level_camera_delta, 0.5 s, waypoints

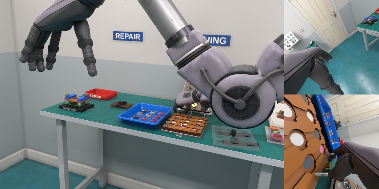R 215 395 1191, 0 80 60, -97 -14 18, 12, tips 15 28 124, 22 65 125, 5 44 74, -11 40 66, -27 37 59. L -146 73 475, 0 100 0, 91 0 -41, 96, tips 15 12 123, 26 -105 124, 5 -106 125, -16 -106 122, -40 -102 103. Base. Camera 421, 1 25 97, 100 -4 0

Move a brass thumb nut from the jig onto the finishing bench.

R500500500499500500493t500506500i500496500m500500500r500500500l500500500 L500500500 B500500500
